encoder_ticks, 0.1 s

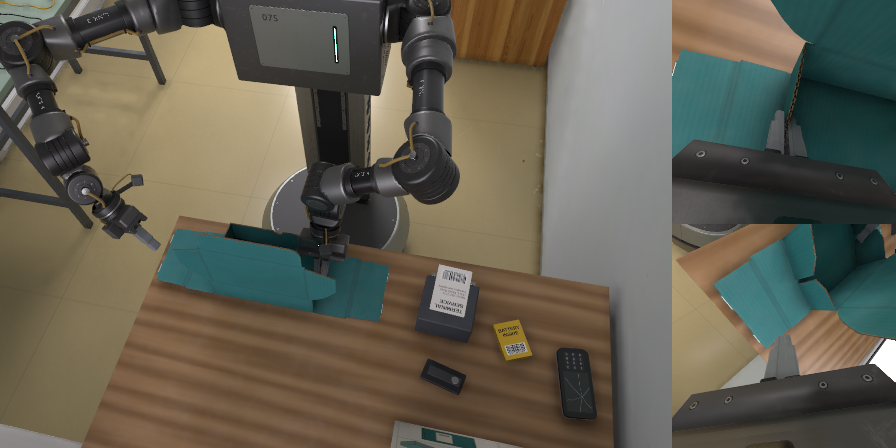R joints 99 53 -120 100 -38 17 -22, 547 -284 117, 13 52 -84, 27 80 54, 0. L joints 88 12 -120 109 -63 -42 6, 523 100 29, 50 -3 -87, 0 -100 4, 3. Torso joints 703. Base. Camera 1083 312 1239, -50 -14 -85, -20 98 -5
3172,2653,687,3182,1618,2243,1798,0,3047,2181,686,3291,1334,1575,2116,3,703,0,0,2048

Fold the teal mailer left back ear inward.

3157,2666,672,3124,1647,2327,1652,0,3040,2219,692,3305,1390,1563,2072,0,703,0,0,2048
